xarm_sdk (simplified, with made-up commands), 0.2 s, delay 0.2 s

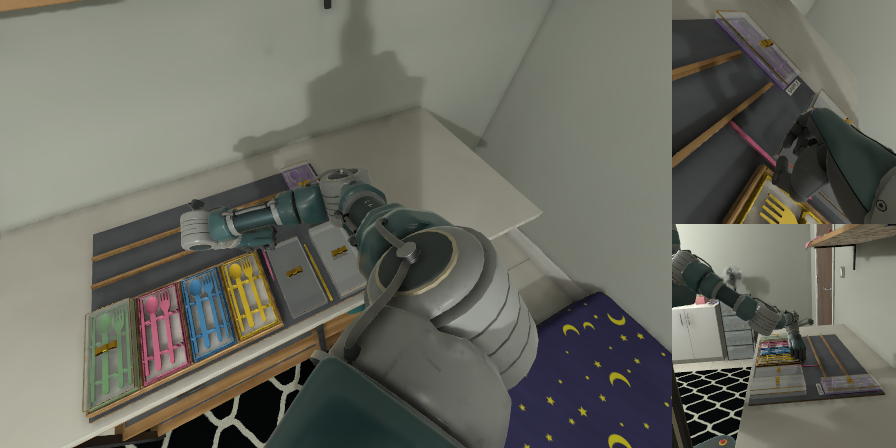R 485 -270 41, -1 -1 -100, -33 -95 2, 4, tips 17 33 107, 18 61 108, 6 43 74, -10 40 66, -21 39 60. Base. Head -56 55. Camera 94 -64 714, 32 -47 -82, -83 -56 0
arm.set_servo_cartesian([485.1, -269.5, 41.2, 179.0, 0.5, -19.0])
arm.set_gripper_position(39)
arm.move_thumb(17.3, 32.7, 106.5)
arm.move_index(18.2, 60.9, 107.5)
arm.move_middle(5.9, 43.3, 73.8)
arm.move_ring(-9.9, 40.4, 66.3)
arm.move_little(-20.9, 39.1, 59.5)
base.move(0.0, 0.0, 0.0)
head.move(-55.7, 55.0)

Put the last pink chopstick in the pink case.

arm.set_servo_cartesian([504.8, -281.4, 32.7, 177.2, 0.4, -30.8])
arm.set_gripper_position(41)
arm.move_thumb(17.4, 32.6, 106.5)
arm.move_index(18.1, 61.5, 107.5)
arm.move_middle(5.8, 43.4, 73.9)
arm.move_ring(-10.0, 40.5, 66.6)
arm.move_little(-21.4, 39.2, 60.2)
base.move(0.1, 0.0, 0.0)
head.move(-55.6, 55.0)
